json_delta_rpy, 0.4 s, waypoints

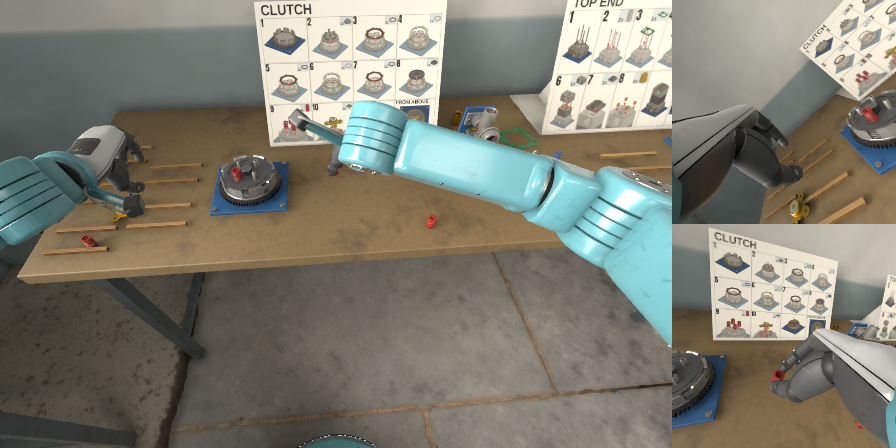R 595 -33 916, 25 40 -88, 84 -54 0, 3, tips 15 35 124, 16 61 125, 7 45 63. L 578 302 940, 45 6 -89, -89 -6 -45, 22, tips 15 -21 124, 15 -72 125, 6 -43 73. Base. Camera 164 -4 1301, 61 -4 -79, -7 -100 0

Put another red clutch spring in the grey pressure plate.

{"right": {"position": {"x": 0.2, "y": -0.4, "z": -0.1}, "grip": 0.00, "thumb": {"thumb_x": 1.1, "thumb_y": 10.0, "thumb_z": -3.0}, "index": {"index_x": 1.3, "index_y": -9.3, "index_z": -3.0}, "middle": {"middle_x": 0.0, "middle_y": 0.1, "middle_z": 0.0}}, "left": {"position": {"x": 0.1, "y": -0.3, "z": -0.3}, "thumb": {"thumb_x": 0.2, "thumb_y": 0.2, "thumb_z": 0.0}, "index": {"index_x": -0.5, "index_y": 0.2, "index_z": 0.7}, "middle": {"middle_x": -0.3, "middle_y": -0.3, "middle_z": -0.1}}, "base": {"forward": 1.5, "left": 71.8, "turn_left": -0.1}}
